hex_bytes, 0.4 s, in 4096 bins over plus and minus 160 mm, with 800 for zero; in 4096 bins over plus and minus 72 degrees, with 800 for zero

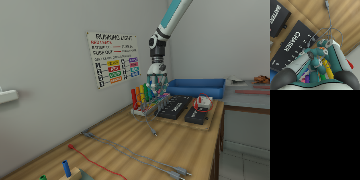R 93 190 638, -11 98 -18, -65 6 75, 23, tips 0 30 93, 20 -6 147, 10 -6 122, 7 -15 111, -20 -6 146. Base. Camera 319, -3 24 97, 99 13 0

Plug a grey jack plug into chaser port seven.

BB35F6A839A57D7982D94800800800800800800800800800800800800800800800800800800
